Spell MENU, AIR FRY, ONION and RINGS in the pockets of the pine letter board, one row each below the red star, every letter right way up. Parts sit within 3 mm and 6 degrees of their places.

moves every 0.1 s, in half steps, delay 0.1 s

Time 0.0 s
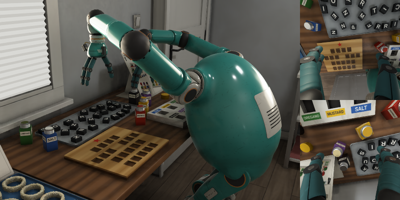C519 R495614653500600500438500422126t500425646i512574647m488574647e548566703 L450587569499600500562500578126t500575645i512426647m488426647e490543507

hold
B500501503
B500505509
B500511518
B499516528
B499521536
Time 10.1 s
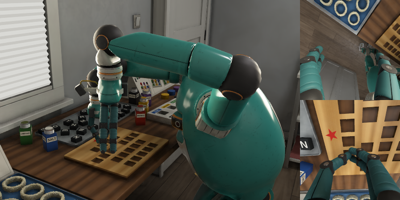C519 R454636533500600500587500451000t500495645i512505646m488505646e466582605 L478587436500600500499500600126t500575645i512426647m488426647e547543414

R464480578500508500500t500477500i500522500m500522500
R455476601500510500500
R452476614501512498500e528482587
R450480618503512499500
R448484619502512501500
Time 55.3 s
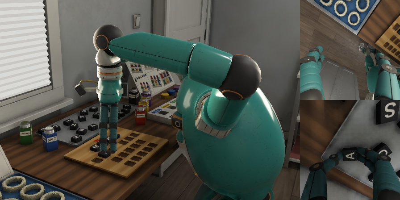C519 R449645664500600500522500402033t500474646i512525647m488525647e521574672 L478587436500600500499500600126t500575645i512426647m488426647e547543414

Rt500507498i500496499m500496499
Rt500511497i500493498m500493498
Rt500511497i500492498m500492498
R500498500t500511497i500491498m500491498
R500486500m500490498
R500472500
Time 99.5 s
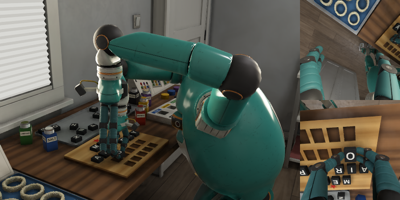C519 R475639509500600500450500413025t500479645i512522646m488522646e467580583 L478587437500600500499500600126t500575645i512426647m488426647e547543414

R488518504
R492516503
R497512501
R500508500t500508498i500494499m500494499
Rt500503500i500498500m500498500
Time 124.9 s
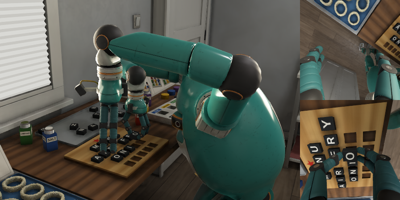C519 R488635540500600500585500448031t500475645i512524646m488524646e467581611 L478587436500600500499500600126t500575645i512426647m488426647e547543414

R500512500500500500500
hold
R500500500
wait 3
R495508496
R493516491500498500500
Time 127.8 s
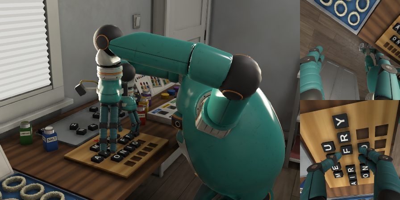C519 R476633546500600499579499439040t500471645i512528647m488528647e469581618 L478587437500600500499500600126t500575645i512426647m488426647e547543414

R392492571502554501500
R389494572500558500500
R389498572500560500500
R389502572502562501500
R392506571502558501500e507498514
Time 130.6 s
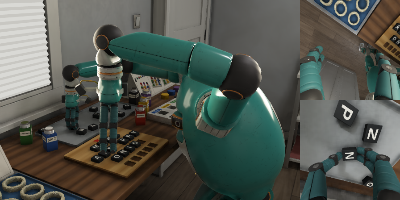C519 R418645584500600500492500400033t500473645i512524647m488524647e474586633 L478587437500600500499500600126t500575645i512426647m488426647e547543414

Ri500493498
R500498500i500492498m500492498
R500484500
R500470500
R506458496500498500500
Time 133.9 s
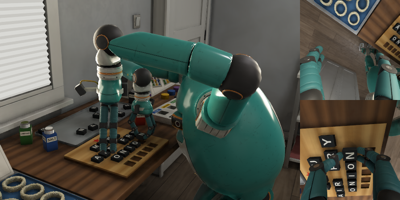C519 R494639549500600500587500450031t500475645i512524646m488524646e469582618 L478587437500600500499500600126t500575645i512426647m488426647e547543414

R497516492
R499512497
R500508500t500508498i500494499m500494499
Rt500503500i500498500m500498500
Rt500499500i500501500m500501500
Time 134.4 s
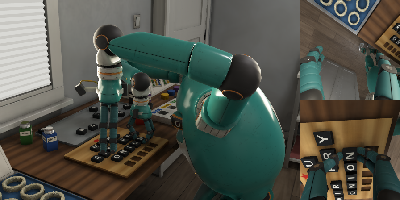C519 R493643547500600500587500451031t500475645i512524646m488524646e468585617 L478587437500600500499500600126t500575645i512426647m488426647e547543414

R500498500t500498500i500502500m500502500
Rt500497500i500503500m500503500
R499498502m500503500
Rt500498500
Ri500501500
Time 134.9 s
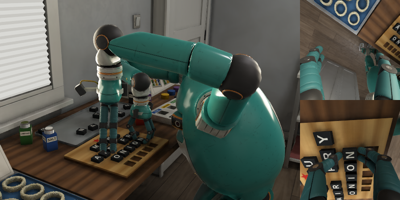C519 R493643547500600500587500451038t500472646i512527647m488527647e468585617 L478587437500600500499500600126t500575645i512426647m488426647e547543414

Ri500501500
R500498500t500498500
R500486500
R500472500
R497462507
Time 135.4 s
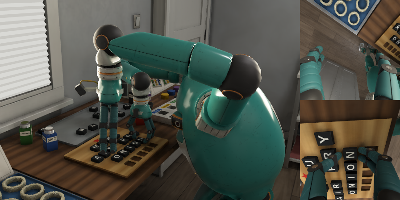C519 R493641547500600500587500451040t500471645i512528647m488528647e468584617 L478587437500600500499500600126t500575645i512426647m488426647e547543414

R494460521
R482466551
R472470581
R465470602
R461470614
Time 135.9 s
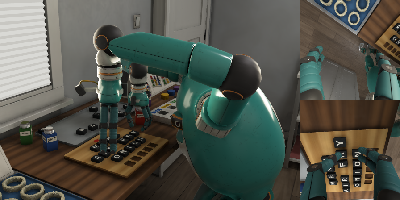C519 R491633555500600500587500451041t500470645i512528647m488528647e473578630 L478587436500600500499500600126t500575645i512426647m488426647e547543414

R459468619e594476620
R458468621e606472607
R458470621502498501500
R460478620
R459496619
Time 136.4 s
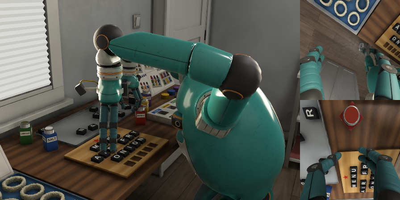C519 R479623589500600499587499452041t500470645i512528647m488528647e499573661 L478587437499600500499500600126t500575645i512426647m488426647e547543414

R459518617
R463544608
R470560591
R478562565
R487554538
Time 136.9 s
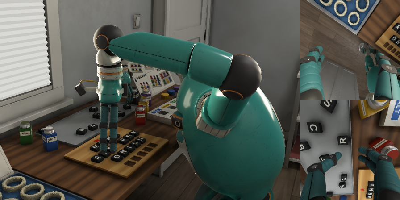C519 R469630619501600499588499452041t500470645i512528647m488528647e521570672 L478587437500600500499500600126t500575645i512426647m488426647e547543414

R493538517
R499524504
R501512498
R501504498
hold
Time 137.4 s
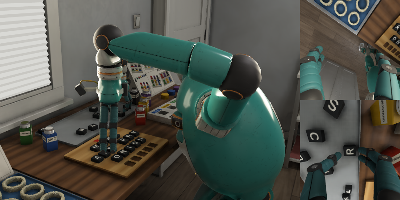C519 R467639624500600500588500452041t500470645i512528647m488528647e523572673 L478587437500600500499500600126t500575645i512426647m488426647e547543414

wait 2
R500512500
R499524502i500499500m500499500
R499528502t500504499i500497499m500497499
R502522501t500503500i500496500m500496500
R500514500t500505500i500495500m500495500
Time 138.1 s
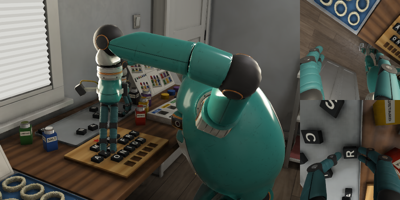C519 R467644625500600500588500452040t500470645i512527647m488528647e522573673 L478587437500600500499500600126t500575645i512426647m488426647e547543414

R500504500t500504500i500496500m500495500
Rt500499500i500499500m500499500
Rt500503499i500498499m500498499
Rt500508498i500495499m500495499
R500500500t500512497i500493498m500493498
R500486500
R500468500t500511497i500492498m500492498
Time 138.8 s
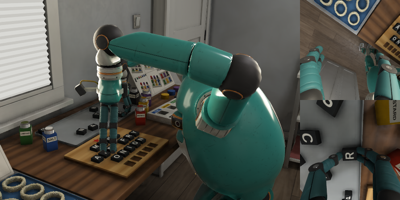C519 R467645624500600500588500452032t500474645i512523646m488523646e522573673 L478587437500600500499500600126t500575645i512426647m488426647e547543414

R502448490
R504436474
R508432443e470492488
R513434413
R518454386
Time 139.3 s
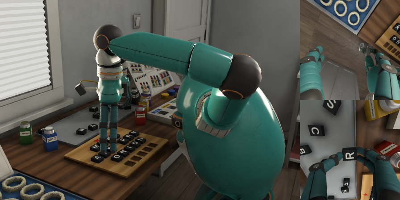C519 R468633621500600500588500452031t500475645i512523646m488523646e520571671 L478587437500600500499500600126t500575645i512426647m488426647e547543414

R520482374
R522500364e384522434
R523508363498502499500e385518415
R523510363e391516400
R524512361e397514381
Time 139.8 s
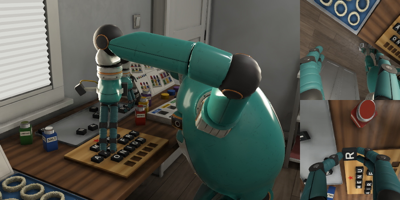C519 R474626585500600500587500452031t500475645i512523646m488523646e493575656 L478587437500600499499501600126t500575645i512426647m488426647e547543414

R524510361
R523512363
R524512361
R523512363
R525512363e474498360
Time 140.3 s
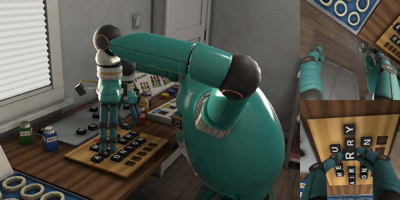C519 R480629547500600501587500451031t500475645i512523646m488523646e470579620 L478587437500600499499501600126t500575645i512426647m488426647e547543414

R524512365498502499500
R521512373
R517512388
R512520421
R508528454
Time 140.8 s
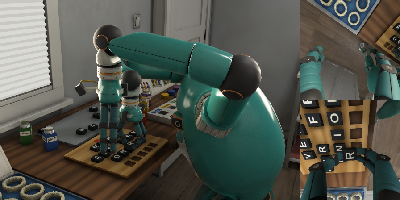C519 R485632515500600501587500450031t500475645i512523646m488523646e467579583 L478587436500600499499501600126t500575645i512426647m488426647e547543414

R501528481
R500522496
R500512500
R500504500
hold
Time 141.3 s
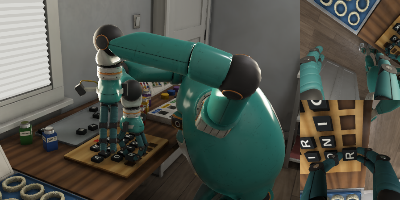C519 R486638506500600500587500450031t500475645i512523646m488523646e468583578 L478587437500600500499500600126t500575645i512426647m488426647e547543414

hold
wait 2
R496506494
R492514488
R494516489
R495516491
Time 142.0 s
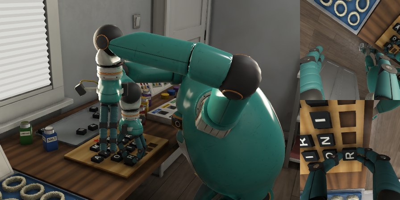C519 R485641504500600500587500450031t500475645i512523646m488523646e468584577 L478587437500600500499500600126t500575645i512426647m488426647e547543414

R497514497
R500510500t500508498i500494499m500494499
Rt500503500i500498500m500498500
Rt500499500i500501500m500501500
R502500501t500497500i500502500m500502500
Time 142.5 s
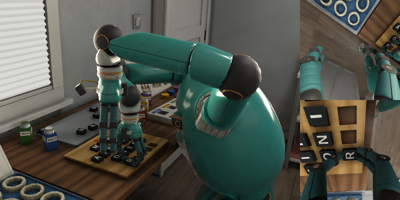C519 R485643503500600500587500450033t500474645i512524647m488524647e468585576 L478587437500600500499500600126t500575645i512426647m488426647e547543414

R500498500t500496500i500503500m500503500
hold
Rm500502500
hold
hold
R500482500
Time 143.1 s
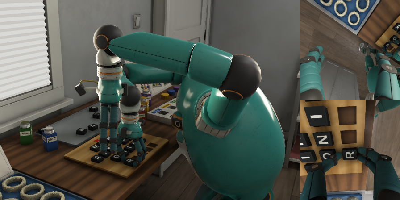C519 R485643503500600500587500450039t500471645i512527647m488527647e468585576 L478587437500600500499500600126t500575645i512426647m488426647e547543414

R500464500
R500462500i500501500m500501500e502468501
R499472502e502474501
R499484502e501490496
Ri500501500
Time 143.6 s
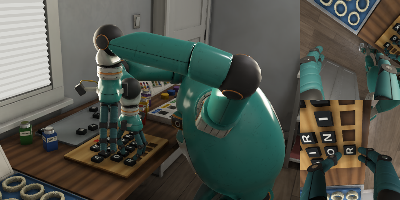C519 R485635504500600500587500450040t500471645i512527647m488528647e469580576 L478587437500600500499500600126t500575645i512426647m488426647e547543414

hold
hold
B501500505
B502502519
B504505537
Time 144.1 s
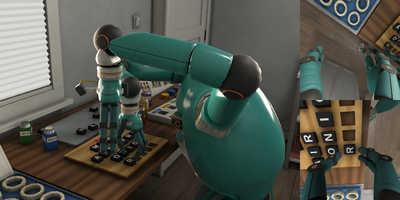C519 R485635504500600500587500450040t500471645i512528647m488528647e468580576 L478587436500600500499500600126t500575645i512426647m488426647e548543414

B506507548
B506507548
B505505536
B502502518
hold
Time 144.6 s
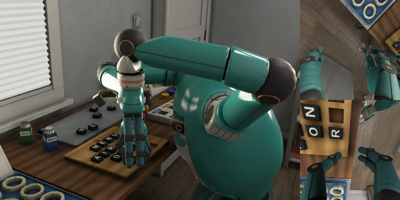C519 R489635489500600500593500464040t500471645i512528647m488528647e462580557 L491587421500600500484500599126t500575645i512426647m488426647e565543409

hold
hold
hold
hold
hold
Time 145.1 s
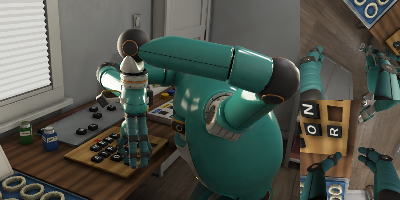C519 R489635487500600500594500465040t500471645i512528647m488528647e461580556 L493587420500600500483500599126t500575645i512426647m488426647e565543409

R489498511
R472494521500502500500
R449490542
R427484559500504500500
R408480573500506500500
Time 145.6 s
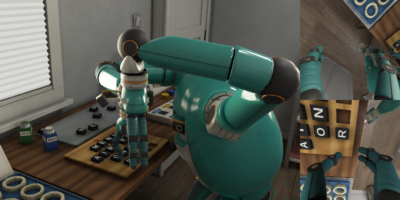C519 R483634492500600500593500464040t500471645i512528647m488528647e459580562 L493587420500600500483500599126t500575645i512426647m488426647e565543409

R398480582502508501500
R395480585502508501500e488486599
R395478585500508500500e495486593
R395478585500508500500
R397480586502510501500
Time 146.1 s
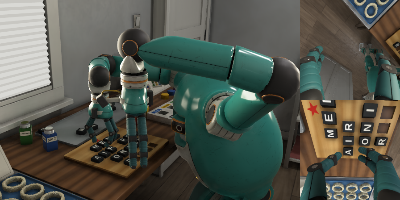C519 R456628514500600499591499458040t500471645i512528647m488528647e455578588 L493587420500600500483500599126t500575645i512426647m488426647e565543409

R394478587502510501500
R395478585502510501500
R396478583501508503500
R395482585501508503500
R395494585500508500500e506494524
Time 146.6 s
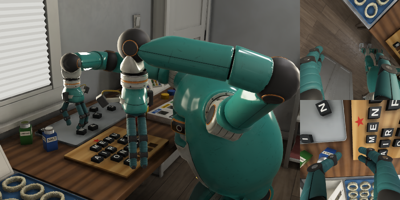C519 R428622537500600500587500450040t500471645i512528647m488528647e456577605 L493587420500600500483500599126t500575645i512426647m488426647e565543409

R397510584502508501500e505498515
R405536576501508503500
R421562563
R442576548502502501500
R463566528501502503500
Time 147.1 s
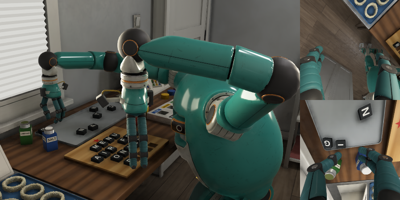C519 R404626557501600500583499445041t500471645i512528647m488528647e457580608 L493587420500600500483500599126t500575645i512426647m488426647e565543409

R483546510
R497528501
R501514498
R500506500500500500500
hold
